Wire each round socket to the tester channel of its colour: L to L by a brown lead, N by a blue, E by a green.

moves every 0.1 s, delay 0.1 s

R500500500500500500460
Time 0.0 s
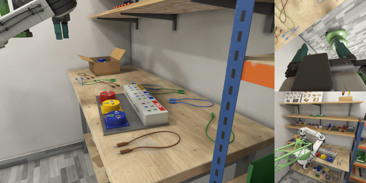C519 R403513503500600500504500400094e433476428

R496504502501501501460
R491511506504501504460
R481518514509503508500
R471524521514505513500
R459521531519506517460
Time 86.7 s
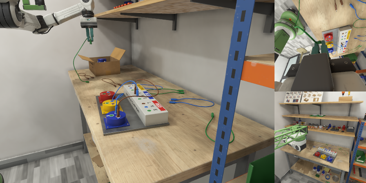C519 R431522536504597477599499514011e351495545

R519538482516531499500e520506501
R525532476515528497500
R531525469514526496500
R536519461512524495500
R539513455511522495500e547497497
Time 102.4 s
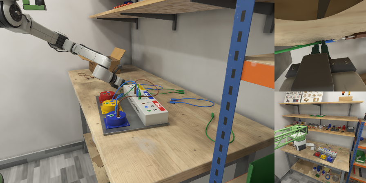C519 R487593539568553551440500580011e382518539

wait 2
R500495499
R500487498499500501500
R496478495498496503500
R492473490496492505500
R485473480492486508500
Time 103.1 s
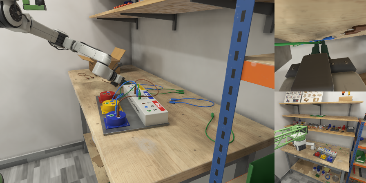C519 R487588538566555552438500578011e382514540

R478476469489480511500
R473481458485476513500
R471485451482473513500
R471487446480472512500
R472487442479472510500e528512485
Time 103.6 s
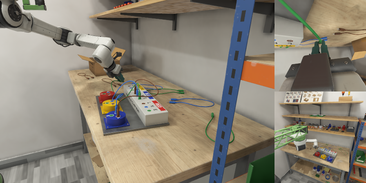C519 R475576520533577555414501551011e391512538

R475487438479472508500e532497488
R479486435479472506500e533485490
R484486434478473503500e529480492
R487485433477473501500e523479494
R491485432477472499500e518492492
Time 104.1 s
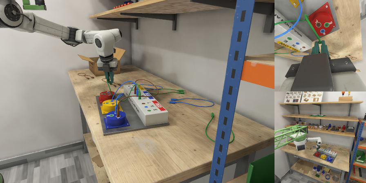C519 R463569488502596529400501503011e407510532

R496484431478472496500e512512489
R501484431478472494500e508526486
R505484432478472492500e507530483
R509484434480473489500e508529482
R511486438481473487500e509528480
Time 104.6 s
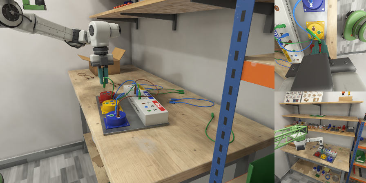C519 R462560452506599490411500454011e414515526

R513492445483474487500e507532478
R514502453486477487500e503538474
R511517465490483489500
R507530477494488492500
R506535487497494496500
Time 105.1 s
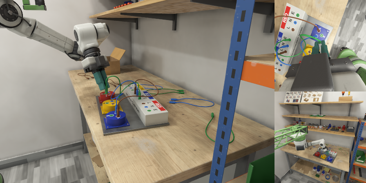C519 R468560425536589472439500421011e417533514

R506532492
R506521496
R504511497
R502504499
hold
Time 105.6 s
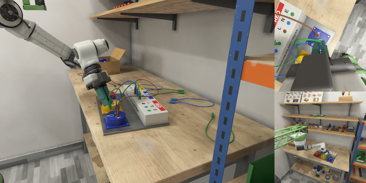C519 R471573420540587472443499418011e413541510

hold
R502502500
R503505500
R502506499
R501505500
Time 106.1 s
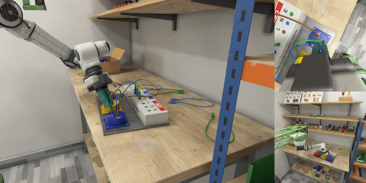C519 R472575420540587471443499418011e413541509

R500505500
R500505500
R500505500
R500504500
hold
